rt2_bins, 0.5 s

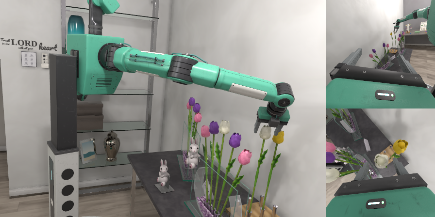R 491 -808 1230, 38 39 -84, 71 -71 -1, 72. L 403 355 1460, 32 -95 -7, -87 -26 -41, 110. Base. Camera -475 -1342 1528, 59 77 -23, 80 -59 8

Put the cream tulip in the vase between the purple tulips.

0 135 135 113 126 127 128 88 128 128 128 128 128 128 0 128 128 128
